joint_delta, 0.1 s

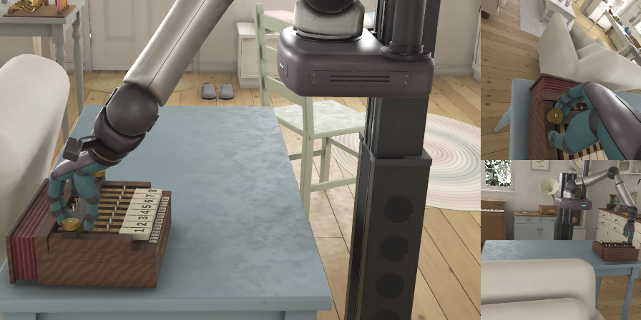R joints -61 68 -19 79 -34 38 114, 512 343 902, 0 -1 -100, 83 -55 0, 35, tips 15 22 124, 24 73 125, 7 72 125, -10 40 66, -21 40 59. Torso joints 835. Base. Camera 296 1425 1431, -5 -93 -36, -100 4 2

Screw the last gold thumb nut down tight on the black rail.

R502502501494501502497499t500500500i500497500r500500500l500500500 B500500500
